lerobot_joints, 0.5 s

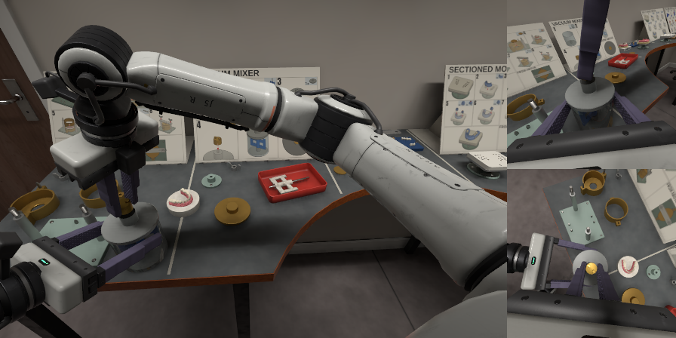R joints 88 14 -70 87 -104 95 37, 530 8 156, 27 17 -95, 54 -84 0, 25. L joints 68 50 -88 112 -131 15 23, 530 8 76, 50 -78 -37, -84 -54 0, 95. Torso joints 330. Base. Head -30 37. Camera 145 -44 463, 69 -40 -60, -50 -86 0
{"right_j1.pos": 88.3, "right_j2.pos": 14.3, "right_j3.pos": -70.1, "right_j4.pos": 87.1, "right_j5.pos": -104.3, "right_j6.pos": 94.8, "right_j7.pos": 36.8, "right_grip.pos": 20, "left_j1.pos": 67.7, "left_j2.pos": 49.7, "left_j3.pos": -87.9, "left_j4.pos": 111.7, "left_j5.pos": -130.9, "left_j6.pos": 14.7, "left_j7.pos": 23.3, "left_grip.pos": 74, "t1.pos": 330.2, "forward.pos": 0.0, "left.pos": 0.0, "turn_left.pos": 0.0, "pan.pos": -30.2, "tilt.pos": 37.0}

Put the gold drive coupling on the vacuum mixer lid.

{"right_j1.pos": 87.4, "right_j2.pos": 14.7, "right_j3.pos": -70.6, "right_j4.pos": 87.7, "right_j5.pos": -105.0, "right_j6.pos": 94.0, "right_j7.pos": 36.9, "right_grip.pos": 50, "left_j1.pos": 67.7, "left_j2.pos": 49.7, "left_j3.pos": -87.9, "left_j4.pos": 111.6, "left_j5.pos": -130.9, "left_j6.pos": 14.7, "left_j7.pos": 23.2, "left_grip.pos": 100, "t1.pos": 330.1, "forward.pos": 0.0, "left.pos": 0.0, "turn_left.pos": 0.0, "pan.pos": -30.2, "tilt.pos": 37.0}
